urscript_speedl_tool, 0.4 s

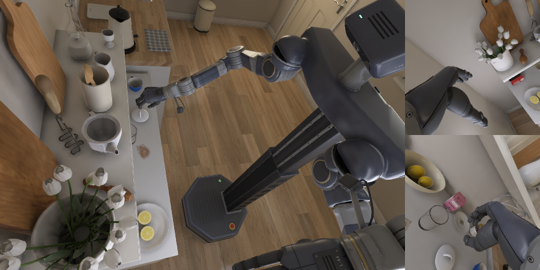R -65 870 689, -35 92 16, -90 -29 -32, 31, tips 15 24 124, 24 69 126, 7 70 126, -10 41 66, -21 39 59. L 224 424 17, -25 97 -6, 94 26 22, 96, tips 15 12 123, 21 -106 124, 4 -106 125, -13 -107 122, -28 -104 102. Camera 1930, 21 82 53, 97 -25 0

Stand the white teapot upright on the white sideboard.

speedl(in_tool([0.071, 0.067, -0.220, -0.06, 0.18, -0.15]), a=5) # right
rq_move(173) # right
set_thumb([0.000, 0.000, 0.000]) # right
set_index([0.000, 0.000, 0.000]) # right
set_middle([0.000, 0.000, 0.000]) # right
set_ring([0.000, 0.000, 0.000]) # right
set_little([0.000, 0.000, 0.000]) # right
speedl(in_tool([0.000, 0.000, 0.000, 0.00, 0.00, 0.00]), a=5) # left
rq_move(0) # left
set_thumb([0.000, 0.000, 0.000]) # left
set_index([0.000, 0.000, 0.000]) # left
set_middle([0.000, 0.000, 0.000]) # left
set_ring([0.000, 0.000, 0.000]) # left
set_little([0.000, 0.000, 0.000]) # left
